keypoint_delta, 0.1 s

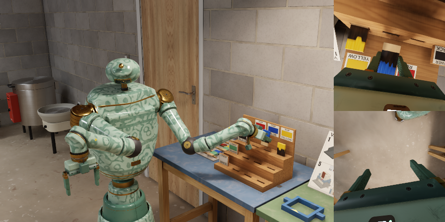R -350 669 1225, 0 100 0, 80 0 60, 110. L 504 682 1725, 69 51 51, -59 0 80, 44. Base. Camera 1663, -1 29 96, 100 3 0

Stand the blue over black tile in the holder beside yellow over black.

R500500500 L508513495508492495498492510 B500500500
